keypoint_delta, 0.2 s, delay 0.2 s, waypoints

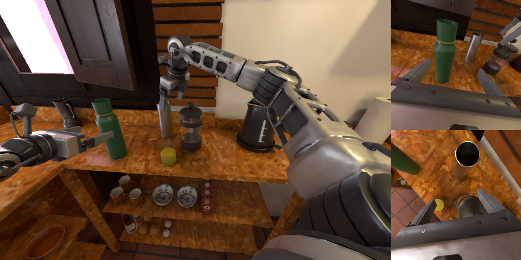R -94 187 546, -24 92 31, 53 -14 84, 100. L -326 229 378, 19 27 95, 98 4 -20, 110. Camera 415, 0 50 86, 100 0 0

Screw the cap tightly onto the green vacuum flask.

R484522484534510467468505494 L511545543449491537444498475
